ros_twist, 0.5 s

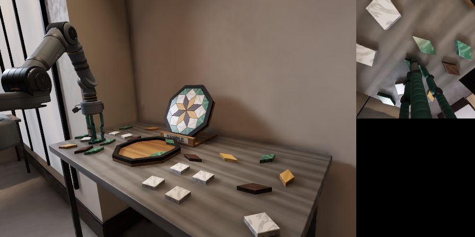R 493 183 24, 1 0 -100, -11 -99 0, 42. Base. Camera 76 -834 317, 70 68 -21, 69 -72 -6

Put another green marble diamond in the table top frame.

twist: {linear: {x: 0.018, y: -0.040, z: 0.051}, angular: {x: 0.00, y: 0.00, z: -0.02}}
gripper: {position: 0.038}
cmd_vel: {linear: {x: 0.000, y: 0.000}, angular: {z: 0.000}}
